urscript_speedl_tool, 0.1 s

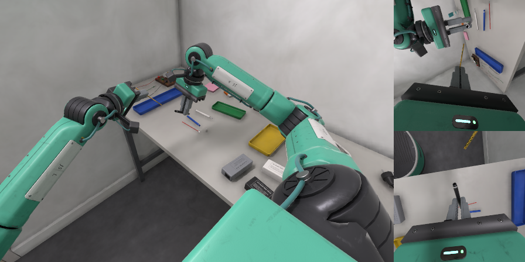R -46 433 610, -26 96 -5, -70 -15 70, 8. L -173 333 560, 41 26 87, -61 79 5, 1. Camera 572, 0 66 75, 100 0 0

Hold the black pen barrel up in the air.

speedl(in_tool([0.035, -0.040, -0.022, 0.13, 0.06, 0.67]), a=5) # right
rq_move(254) # right
speedl(in_tool([0.007, 0.002, 0.002, 0.00, 0.00, 0.00]), a=5) # left
rq_move(255) # left
